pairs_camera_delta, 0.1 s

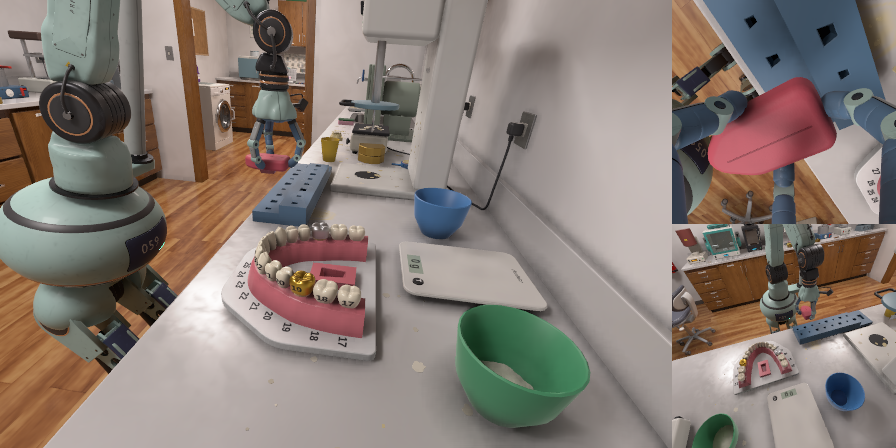R -140 -147 754, -8 89 44, 40 43 -81, 61, tips 0 -38 146, 33 19 146, -34 20 146. Base. Camera 326, 7 -90 -43

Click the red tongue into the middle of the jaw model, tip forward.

position x=+10 y=+26 z=-52 rotation rx=-0.6 ry=-0.1 rz=+0.1 grip=-15 thumb thumb_x=+0 thumb_y=+26 thumb_z=-9 index index_x=-30 index_y=-17 index_z=-14 middle middle_x=+31 middle_y=-21 middle_z=-14
